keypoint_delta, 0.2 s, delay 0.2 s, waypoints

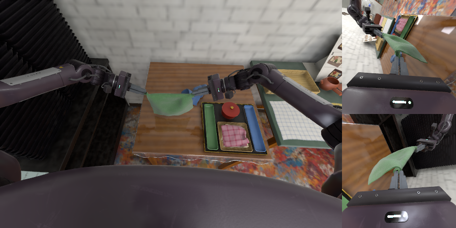R 116 513 409, -89 45 4, -41 -85 32, 2. L -134 513 418, 89 44 -5, -43 82 -37, 2. Base. Head 3 60. Camera 1434, 0 87 50, 100 0 0

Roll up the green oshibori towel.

R497512494504508499500500501 L495520490499501493501499507 B500501500
